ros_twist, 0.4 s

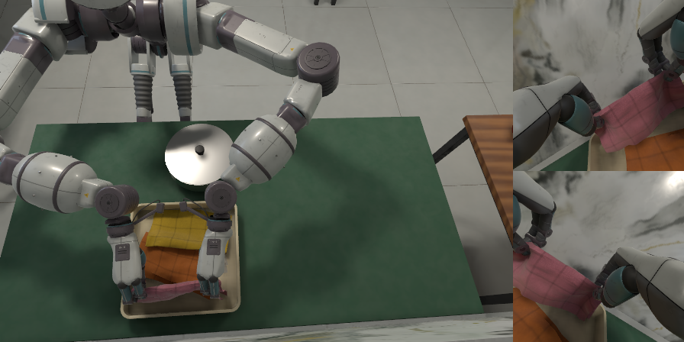R 932 88 929, 46 5 -89, 88 7 46, 0, tips 22 51 152, 28 69 154, 6 64 152. L 927 273 927, 47 -2 -88, -88 5 -47, 0, tips 23 -53 151, 28 -71 155, 6 -65 153. Base. Camera 1017 345 1850, -42 7 -90, 4 100 5

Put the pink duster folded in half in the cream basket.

right_twist: {linear: {x: -0.048, y: -0.001, z: -0.033}, angular: {x: -0.01, y: -0.01, z: -0.01}}
right_gripper: {position: 0.000}
right_thumb: {thumb_x: 0.000, thumb_y: 0.000, thumb_z: 0.000}
right_index: {index_x: 0.000, index_y: 0.000, index_z: 0.000}
right_middle: {middle_x: 0.000, middle_y: 0.000, middle_z: 0.000}
left_twist: {linear: {x: -0.048, y: -0.001, z: -0.032}, angular: {x: 0.00, y: 0.00, z: 0.00}}
left_gripper: {position: 0.000}
left_thumb: {thumb_x: 0.000, thumb_y: 0.000, thumb_z: 0.000}
left_index: {index_x: 0.000, index_y: 0.000, index_z: 0.000}
left_middle: {middle_x: 0.000, middle_y: 0.000, middle_z: 0.000}
cmd_vel: {linear: {x: 0.000, y: 0.000}, angular: {z: 0.000}}
